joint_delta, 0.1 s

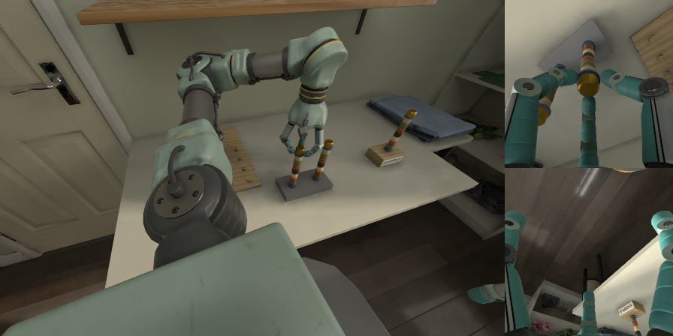R joints 117 18 -103 100 -96 98 138, 451 -34 227, 0 0 -100, 0 100 0, 142, tips 0 -82 147, 71 41 147, -71 41 147. L joints 105 81 -87 122 -126 130 163, 344 416 194, 0 0 -100, -98 20 0, 32, tips 0 24 146, 21 -12 146, -21 -12 147. Torso joints 254. Base. Head 67 46. Camera 56 77 551, 26 64 -72, 92 -38 0

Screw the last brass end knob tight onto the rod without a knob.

L500501501500500501505492t500496500i496502500m504503500 B500500500 E499500
